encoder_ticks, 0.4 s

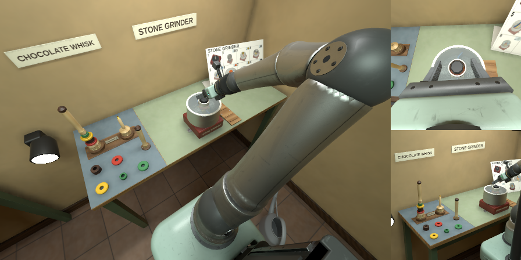R joints 102 24 66 124 44 18 91, 475 -267 226, 73 7 -68, 9 -100 0, 72. Torso joints 494. Camera -4 107 700, 52 -35 -78, -55 -83 0
3213,2317,2800,3457,2549,2256,3085,72,494

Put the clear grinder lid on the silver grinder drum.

3411,2166,2942,3457,2627,2407,3084,72,494
